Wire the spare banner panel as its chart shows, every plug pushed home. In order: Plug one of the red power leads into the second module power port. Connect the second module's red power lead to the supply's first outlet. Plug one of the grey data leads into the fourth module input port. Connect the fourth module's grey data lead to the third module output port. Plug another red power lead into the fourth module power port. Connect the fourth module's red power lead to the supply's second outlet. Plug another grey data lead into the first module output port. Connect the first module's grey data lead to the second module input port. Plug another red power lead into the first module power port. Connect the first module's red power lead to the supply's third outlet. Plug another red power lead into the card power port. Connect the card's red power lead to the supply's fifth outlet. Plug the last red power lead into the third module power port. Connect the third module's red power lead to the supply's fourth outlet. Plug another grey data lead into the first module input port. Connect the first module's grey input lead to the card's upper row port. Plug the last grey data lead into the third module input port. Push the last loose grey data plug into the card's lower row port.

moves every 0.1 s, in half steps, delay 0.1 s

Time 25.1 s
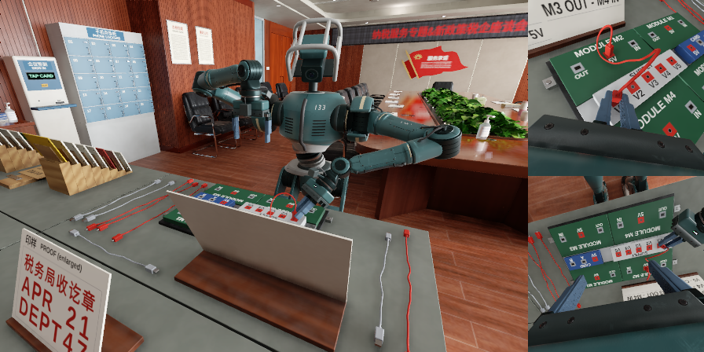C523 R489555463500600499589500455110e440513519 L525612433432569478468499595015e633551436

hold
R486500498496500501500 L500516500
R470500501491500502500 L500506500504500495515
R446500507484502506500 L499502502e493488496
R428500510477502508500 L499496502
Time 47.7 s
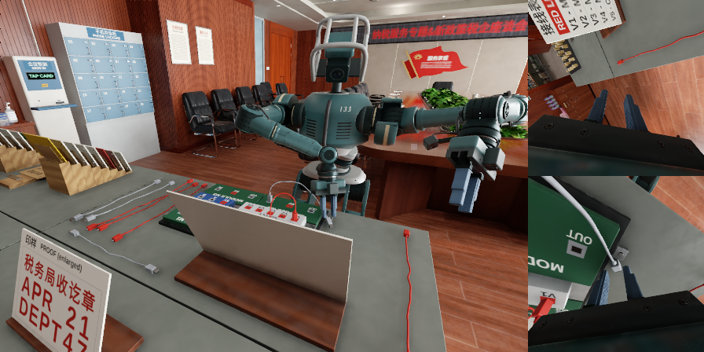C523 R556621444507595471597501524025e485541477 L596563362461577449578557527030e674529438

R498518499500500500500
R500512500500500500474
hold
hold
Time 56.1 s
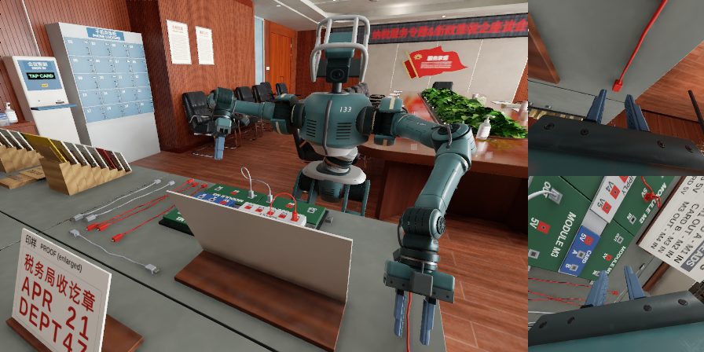C523 R457568461487586451532457416030e444537560 L568617333478582447593501463033e625546416

R486474492474514503500
R493488496
R498498499496502501500
hold
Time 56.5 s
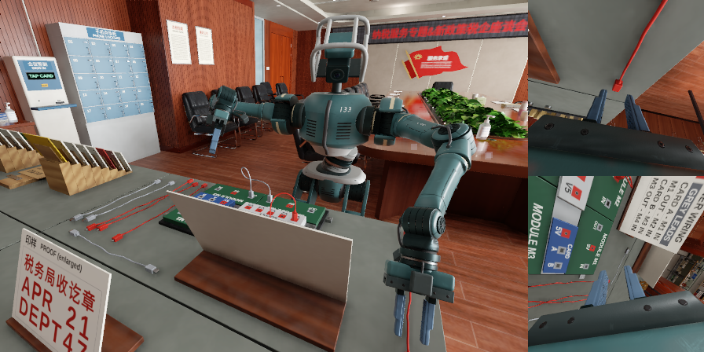C523 R455563459481577439526444421030e445538563 L568617333478582447593501463033e625546416

R500502500
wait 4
R498502499
hold
R500500500
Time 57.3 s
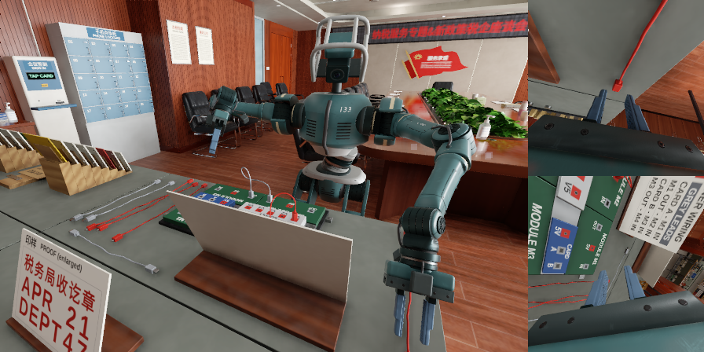C523 R454564459481577439526444421030e445538563 L568617333478582447593501463033e625546416

hold
L499504496498502501500
L497510491493504504500
L494520484488508507500
L492530477481512509500
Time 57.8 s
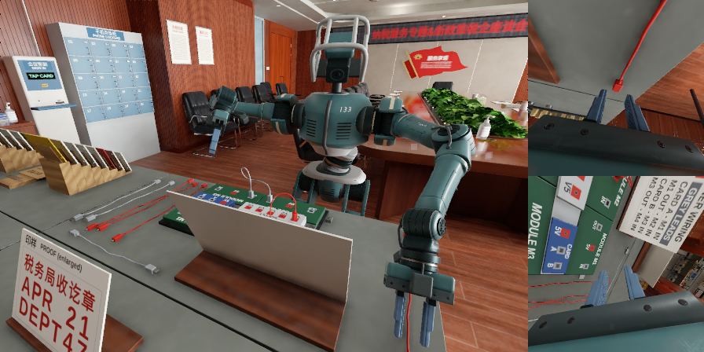C523 R455563459481577439526444421030e445538563 L567618332476580445592501461033e625548416

L494534477481512509500
L494532486485508508500
L497522491
L499514498
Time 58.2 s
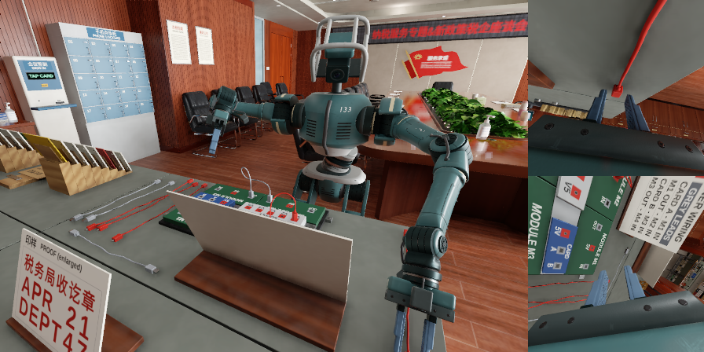C523 R455563459481577439526444421030e445538563 L566625328467571438589501455033e624554416

L500508500
L500504500
hold
L500502500500500500500
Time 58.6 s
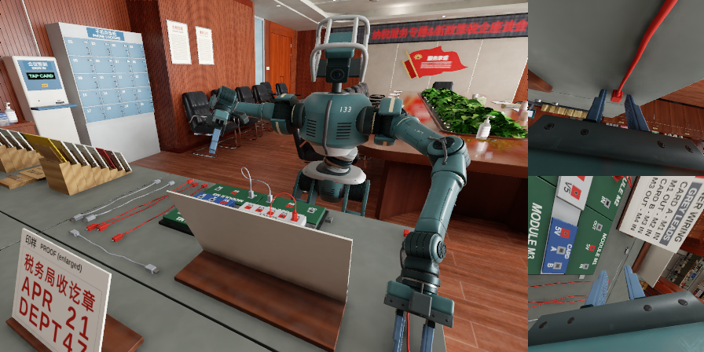C523 R455563459481577439526444422030e445538563 L566626328467571438589501455033e624555416

L500502500500500500467
hold
hold
hold
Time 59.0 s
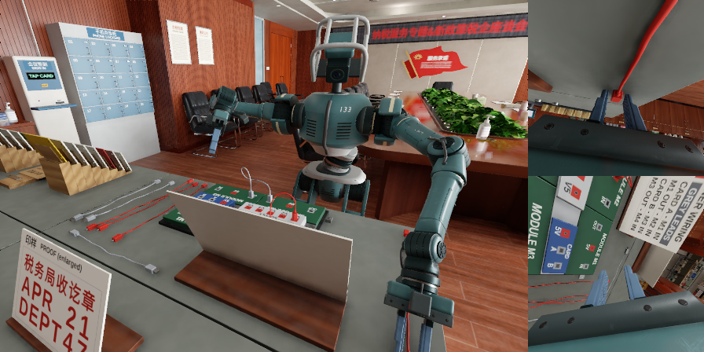C523 R455563459481577439526444421030e445538563 L566626328467571438589501455016e624554416

hold
hold
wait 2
L500494500
L499484502
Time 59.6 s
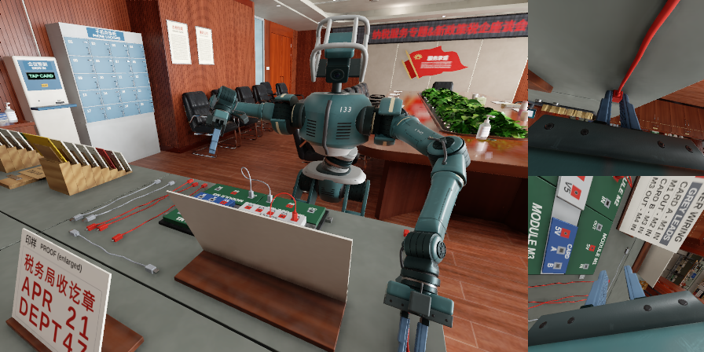C523 R454563459481577439526444421030e445538563 L566626328467571438589501455015e624554416

L495466509504500501500
L493452523511498503500e518458497
L486438540519496506500
L483432556525496508500
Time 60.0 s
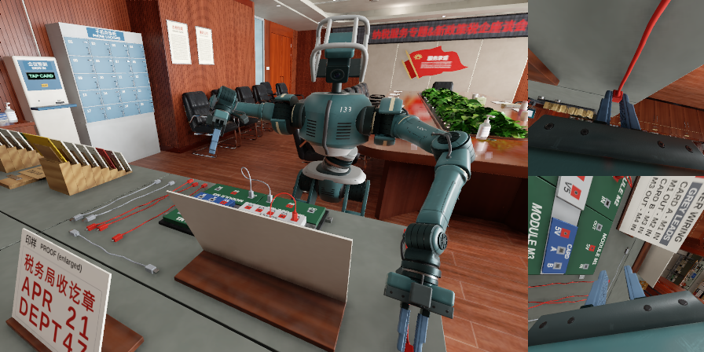C523 R455563459481577439526444421030e445538563 L565619331467574441590505456015e628546416

L478428565529494507500
L477426568531494507500
L476424572531494507500
L475426574532494505500
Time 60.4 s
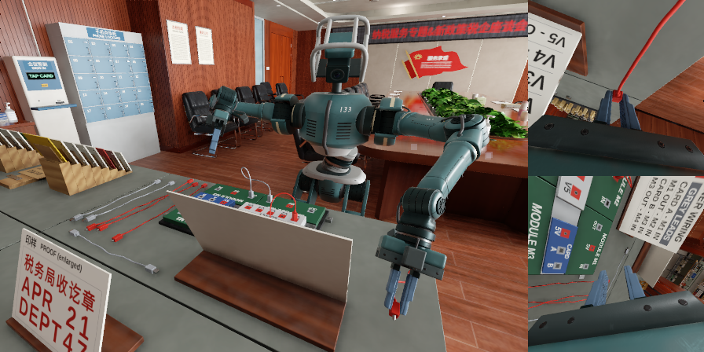C523 R454563459481577439526444421030e445538563 L560602346464583458591520463015e634536417

L475426574530494505500
L475428574528494504500
L474432578529492502500
L473438582530492503500e497460510
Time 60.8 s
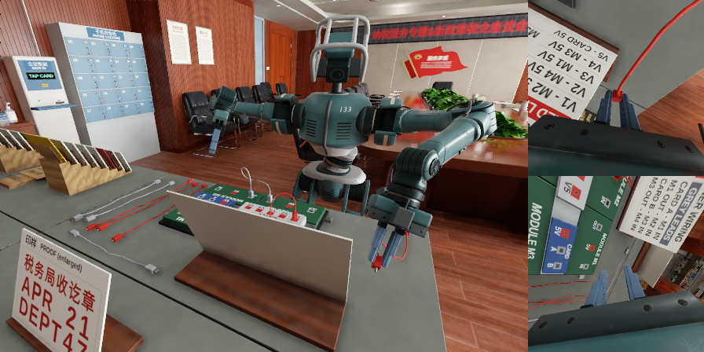C523 R455563459481577439526444421030e445538563 L556588360463589472591528471015e636528419

L471448587530492503500
L470456591533492502500
L469466597534492500500
L468472599534492498500
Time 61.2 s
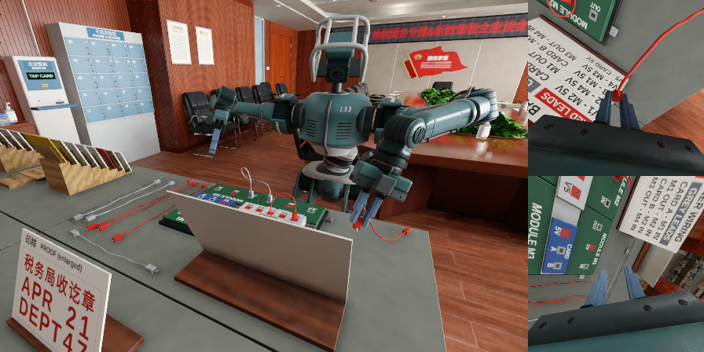C523 R455563459481577439526444421030e445538563 L549577381464593493592535485015e635522421

L467476601534490498500
L466478605534490498500
L468480605535490496500e482484503
L469480601535492496500e478484504
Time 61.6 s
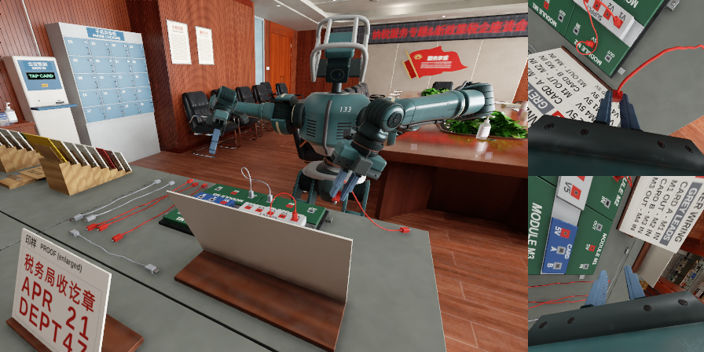C523 R455563459481577439526444421030e445538563 L543572403466593513594535501015e632519421

L469478601535492494500
L469478603533490493500
L468480605534490491500
L469488601534492491500
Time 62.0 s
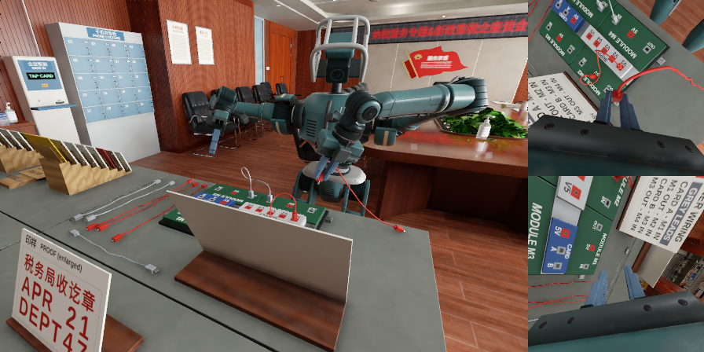C523 R455563459481577439526444421030e445539563 L537568422468590530595529513015e627517422

L469500601535492490500e465500498
L469510601533492489500e463504497
L469520601533492489500e459512496
L470528598533494489500e457520495
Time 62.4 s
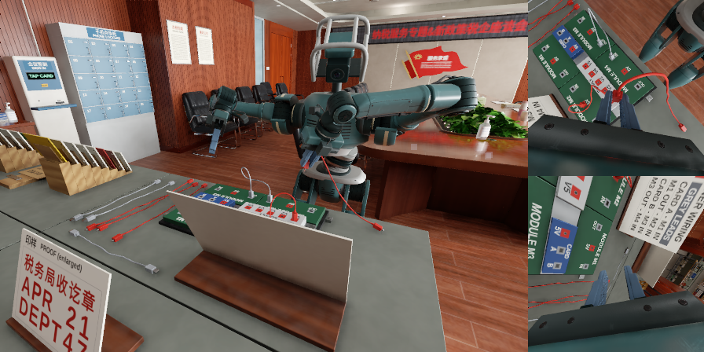C523 R455563459481577439526444421030e445538563 L530569446473581551595515526015e619518421

L474534594531494486500
L476542585527494487500
L481556563519496491500
L487572542514498494500
